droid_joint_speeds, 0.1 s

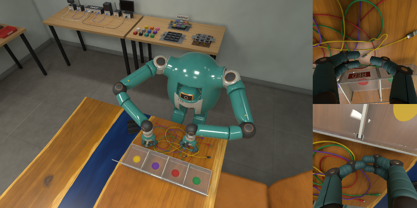R joints 81 55 -87 102 -101 68 -39, 441 -170 783, 0 1 -100, 29 -96 -1, 0, tips 0 -6 129, 12 3 130, -12 3 130. L joints 75 45 -71 110 72 -86 -22, 398 93 821, 1 -1 -100, 21 98 0, 21, tips 0 20 129, 12 -18 131, -12 -18 130. Torso joints 469. Base. Camera 1056 182 2017, -60 -28 -75, -37 93 -4

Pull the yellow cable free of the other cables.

[0.00, 0.00, 0.00, 0.00, 0.00, 0.00, 0.00, 1.00, 0.000, 0.000, 0.000, 0.000, 0.000, 0.000, 0.000, 0.000, 0.000, 0.15, -0.01, -0.14, -0.10, 0.10, 0.12, -1.80, 0.84, 0.000, 0.000, 0.000, 0.000, 0.000, 0.000, 0.000, 0.000, 0.000, 0.000, 0.000, 0.000, 0.00]
